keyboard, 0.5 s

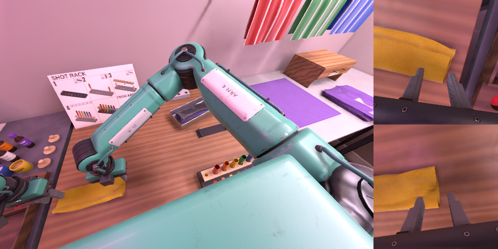R -274 528 150, -5 100 -3, 95 5 30, 39. L -497 533 87, 5 100 3, -95 6 -30, 39. Base. Camera 1418, 0 77 64, 100 0 0

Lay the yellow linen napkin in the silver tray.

R> a8 f14 s9 L> a8 f12 s9
